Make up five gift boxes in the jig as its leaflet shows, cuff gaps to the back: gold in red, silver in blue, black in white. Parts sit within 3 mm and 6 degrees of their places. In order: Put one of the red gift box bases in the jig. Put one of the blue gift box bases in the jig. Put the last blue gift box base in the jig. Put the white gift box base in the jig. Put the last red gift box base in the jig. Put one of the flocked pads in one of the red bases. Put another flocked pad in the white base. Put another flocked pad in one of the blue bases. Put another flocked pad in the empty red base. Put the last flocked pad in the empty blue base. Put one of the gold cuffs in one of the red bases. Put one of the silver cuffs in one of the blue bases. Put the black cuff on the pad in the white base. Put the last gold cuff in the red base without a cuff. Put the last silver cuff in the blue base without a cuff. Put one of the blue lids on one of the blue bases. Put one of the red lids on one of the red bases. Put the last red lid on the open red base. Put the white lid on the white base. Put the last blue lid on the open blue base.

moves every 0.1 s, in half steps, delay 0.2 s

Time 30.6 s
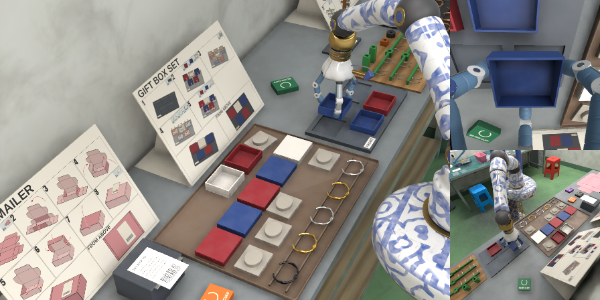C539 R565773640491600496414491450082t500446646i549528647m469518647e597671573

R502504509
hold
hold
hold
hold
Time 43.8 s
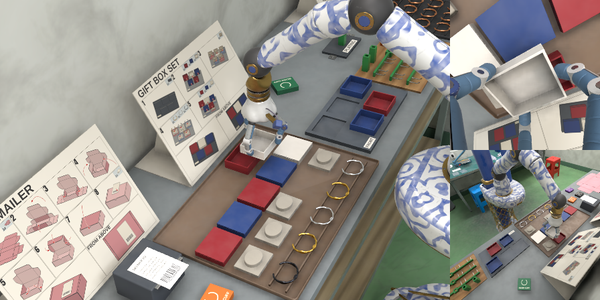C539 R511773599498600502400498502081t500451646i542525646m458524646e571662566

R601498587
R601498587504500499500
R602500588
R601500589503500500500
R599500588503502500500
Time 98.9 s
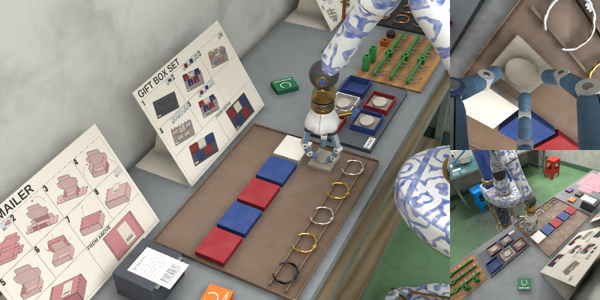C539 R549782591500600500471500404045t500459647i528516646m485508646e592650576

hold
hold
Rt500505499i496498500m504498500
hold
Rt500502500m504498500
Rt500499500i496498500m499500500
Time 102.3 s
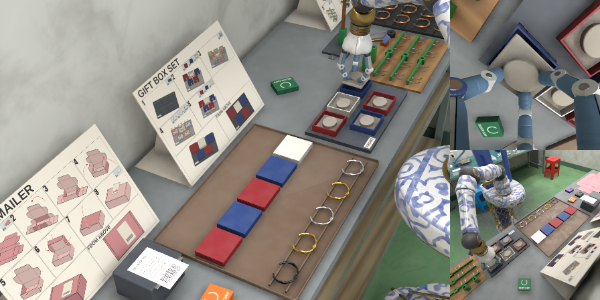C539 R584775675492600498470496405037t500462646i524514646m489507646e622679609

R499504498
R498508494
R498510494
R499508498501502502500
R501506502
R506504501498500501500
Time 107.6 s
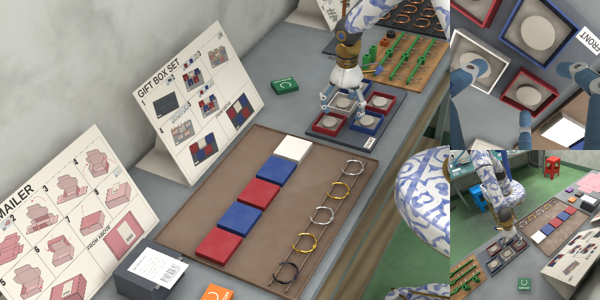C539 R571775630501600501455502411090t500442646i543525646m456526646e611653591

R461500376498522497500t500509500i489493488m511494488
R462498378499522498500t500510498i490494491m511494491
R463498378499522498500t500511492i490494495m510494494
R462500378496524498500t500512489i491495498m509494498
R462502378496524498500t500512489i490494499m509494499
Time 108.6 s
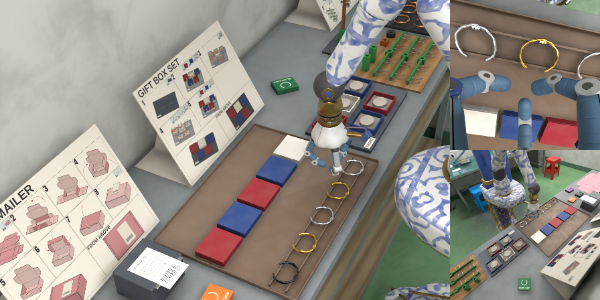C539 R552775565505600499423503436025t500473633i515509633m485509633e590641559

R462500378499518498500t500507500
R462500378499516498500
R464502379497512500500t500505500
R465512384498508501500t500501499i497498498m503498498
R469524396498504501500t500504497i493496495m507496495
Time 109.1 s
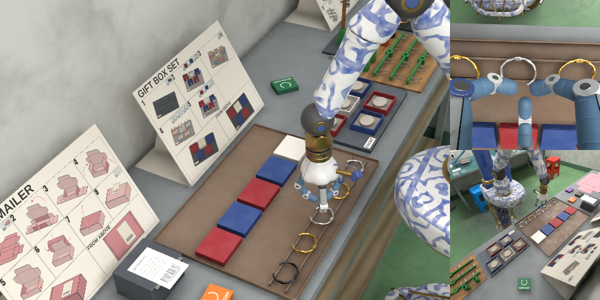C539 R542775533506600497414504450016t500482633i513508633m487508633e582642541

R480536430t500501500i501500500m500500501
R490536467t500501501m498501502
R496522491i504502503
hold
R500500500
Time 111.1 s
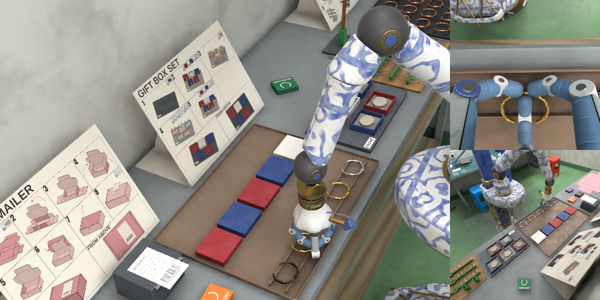C539 R537790513506600496412504453008t500488633i510506633m490506633e568654528

Rt500504496i494498495m507496494
Rt500504497i495499496m505497495
Rm505497497
R498496501i496500498m505497496
R498492501t500504498m506496496
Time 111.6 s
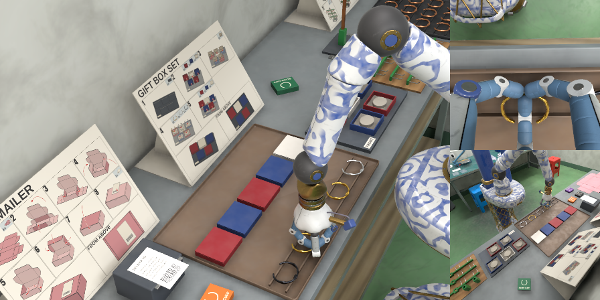C539 R538790513506600496412504453004t500489632i508503632m491505632e568654528

R498482501t500504497i495500497m507496495
R502468499t500502499i497501499m504497498
R502452499
R500438500500502500500m503497498
R504434515
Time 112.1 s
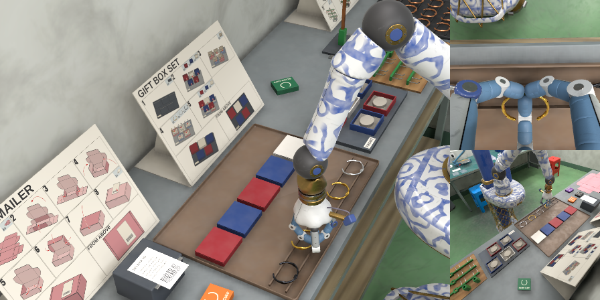C539 R537785513506600496412503453003t500490632i509504632m491505632e570652529

R509434536
R517450565
R523470590
R528486607i496501498
R530496613
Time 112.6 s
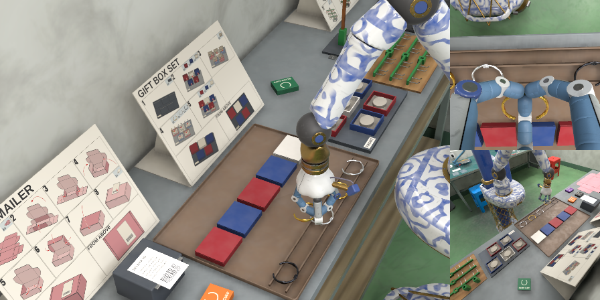C539 R539771520505600496411503454003t500490632i508504632m491505632e582641534

R530500613502498499500
R529500611
R526498611
R527500612i497501498m504496497
R529500611
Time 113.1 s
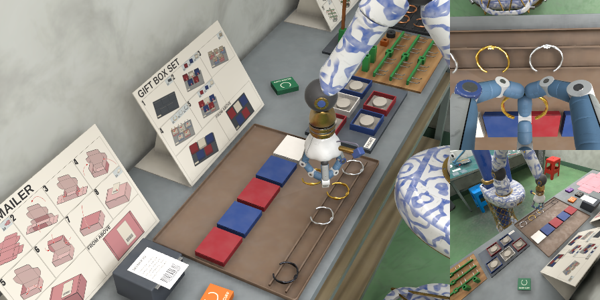C539 R547769552506600496412503453003t500490632i508504632m491505632e589638548

R529500611
R529500611
R527500612500498500500
R529498611
R529498611
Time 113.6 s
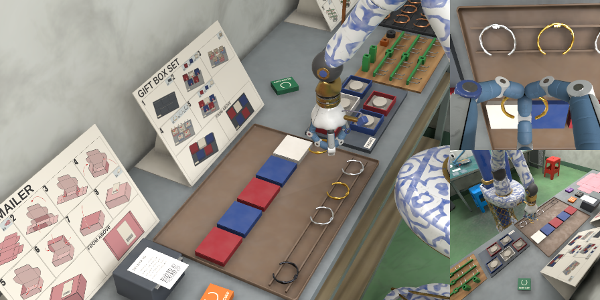C539 R554769582506600496412503452003t500490632i508504632m491505632e594640561

R528498609502500499500e510520543
R526500611
R528502609t500502498
R527504605i497502499
R523508586
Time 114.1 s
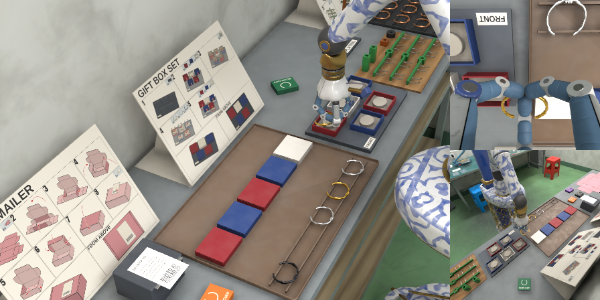C539 R561769611506600496413503452003t500490632i508504632m491505632e598645575

R515514559
R507512532
hold
R501500502
hold
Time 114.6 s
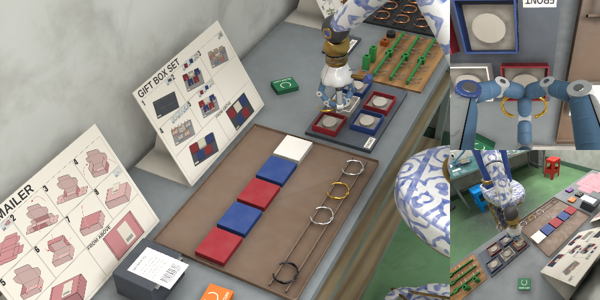C539 R566772628506600496412503452003t500490632i508504632m491505632e600652585

hold
R499506498500498497500
R500516497498498494500
R500526497496498491500
R502532499494498489500
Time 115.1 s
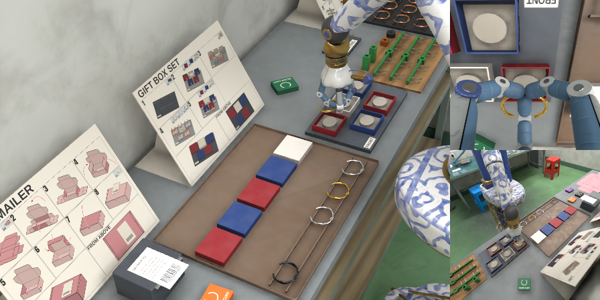C539 R566772628506600496413504451003t500490632i508504632m491505632e600653585

R500532497497498492500
R500530497496498495500
R502526499
R500520500
R500514500
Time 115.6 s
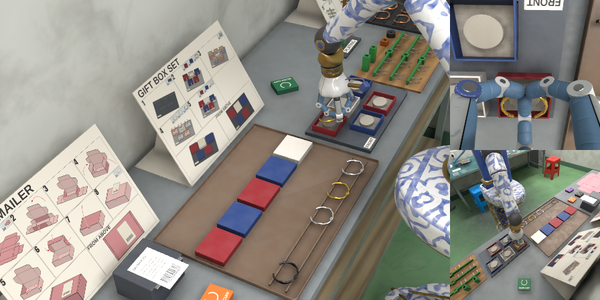C539 R566780627514599492414508450003t500490632i508504632m491505632e595659588

R502510499
R502508499499500498500
R500506500
R500504500
hold
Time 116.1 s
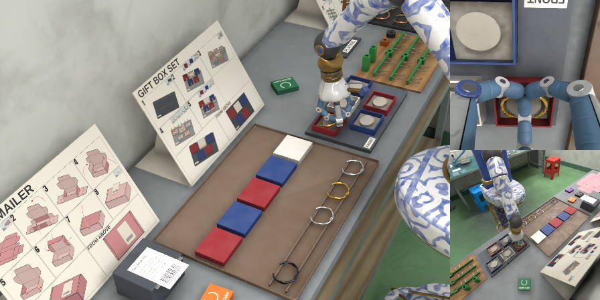C539 R567784627514599492414508449003t500490632i508504632m491505632e594662590

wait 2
Rt500501499i498501499m503497498
Ri499500500m501499500
Rt500499500i501500500m499500500
Rt500498500i501501500m499501500
Rt500498500i502502500m498501500
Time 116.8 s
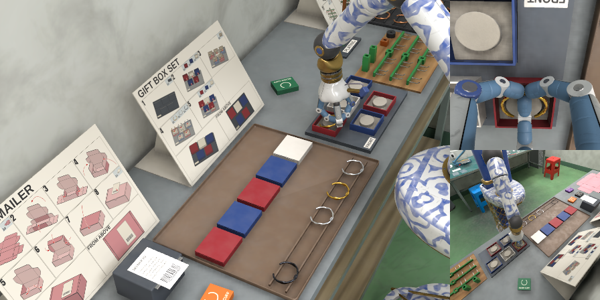C539 R567784627515599491414508449004t500490632i508504632m491505632e594662590

Rt500497500i503502500m497502500
hold
Rt500498500i503502500
hold
R500496500
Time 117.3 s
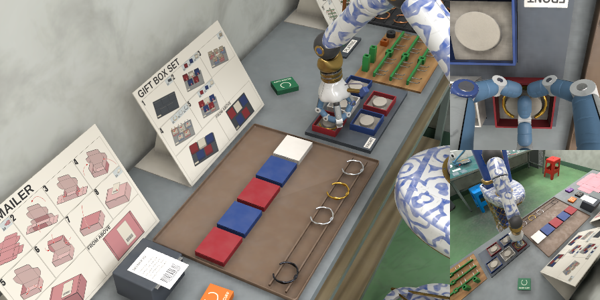C539 R567784627515599492414508449010t500487632i511506632m488506632e594662590

R500490497
R498482484t500499501
R492476463
R487478430
R483486402501500502500
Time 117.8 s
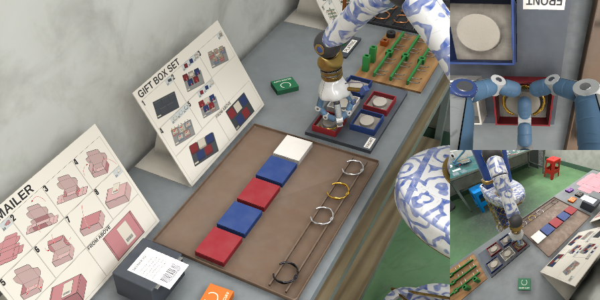C539 R567783627515599492414508449013t500486632i513507632m487507632e594660589

R480492385502502503500
R479496380
R479500380501502504500m500501501
R479500380501502504500
R478500379501502504500
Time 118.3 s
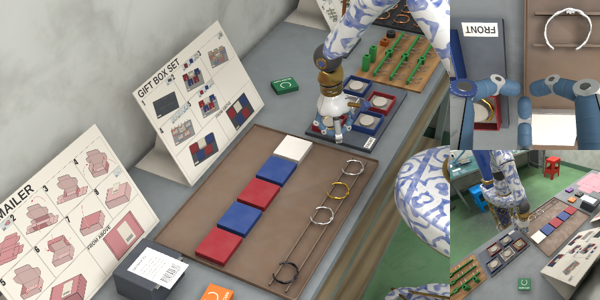C539 R562779601513599494414508450014t500485633i513507632m487507632e591650576

R478500381501502504500
R478500381501502504500
R479500380501502504500
R479500380501502504500
R479502383501502504500
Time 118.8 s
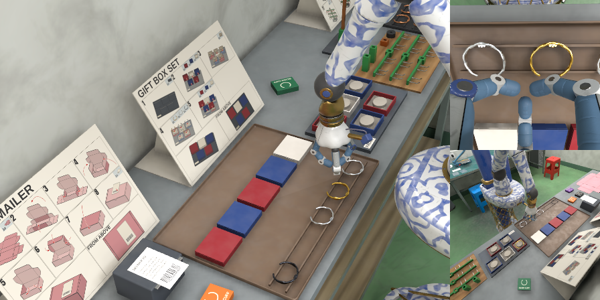C539 R556779569509600496413506452014t500485633i513507632m487508633e587644560

R478512389
R482524401
R486532432
R493532465
R499520488
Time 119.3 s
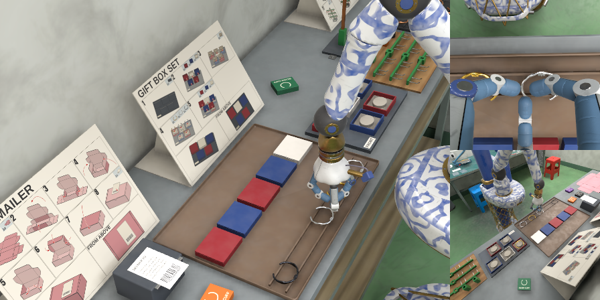C539 R551782539507600497412504453014t500485633i513507632m487508633e580644542

hold
hold
R500500500
R500508500501500502500
R500516500
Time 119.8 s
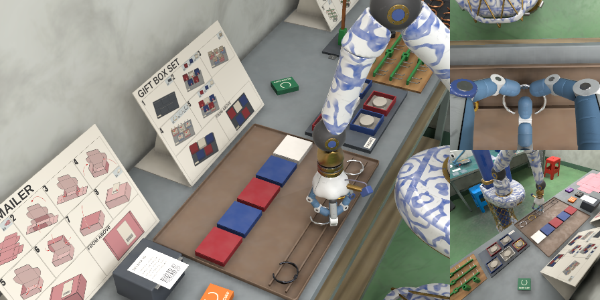C539 R550786535506600496412504453014t500485633i513507632m487508633e576647540

R501518502
R500516503
R500510503
hold
hold
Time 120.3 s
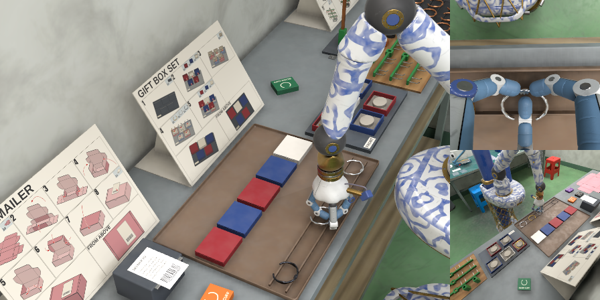C539 R550790535506600497412504453014t500485633i513507632m487508633e573649540

hold
Rt500505500i496498501m505497500
hold
Rt500505500i496498500
Rt500501499i499499499m501499499
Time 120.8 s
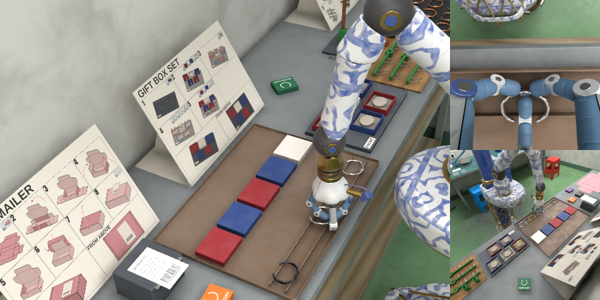C539 R550790535506600497412504453012t500486633i512507633m488507633e573650540

Rt500502498i497498497m504498497
Rt500504496i494497495m507496494
Rt500506496i493497495m508495494
hold
R499498498i494499497
R499494498
R500482500
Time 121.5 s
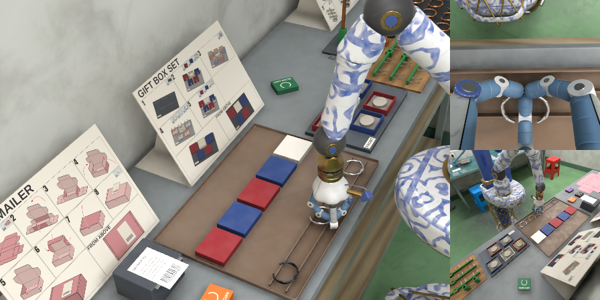C539 R550790535506600497412504453005t500489632i509504631m491506632e573650540

R500468500
R501454502t500501499i497501499m504497498
R500440500
R506434511
R516436531
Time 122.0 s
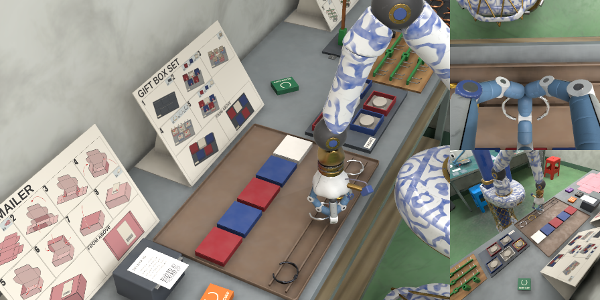C539 R550784535505600497412503453003t500491632i509504632m491505632e577645539

R528450557t500502498
R539470578i497502498
R544486595499500498500
R548496599m504497497
R546500601
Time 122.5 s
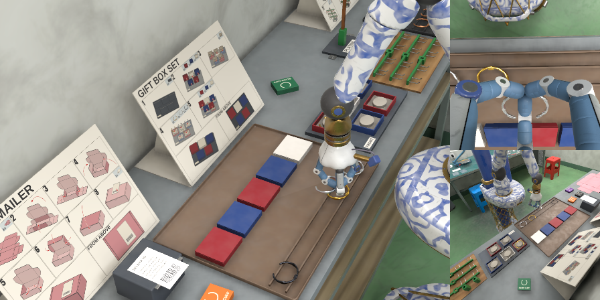C539 R554770543505600497412503453003t500490632i509504632m491505632e592636544

R548500599502498499500
R548500599
R547500598
R547500598
R548498599
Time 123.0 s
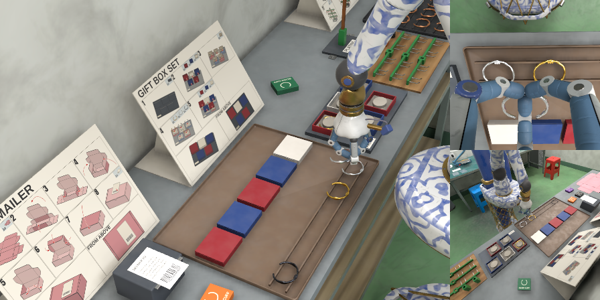C539 R568769572505600496412503452003t500491632i509504632m491505632e600635557

R548498599e517510540
R548500599502498499500e516514541
R545500599
R546500601
R545500596m504496497
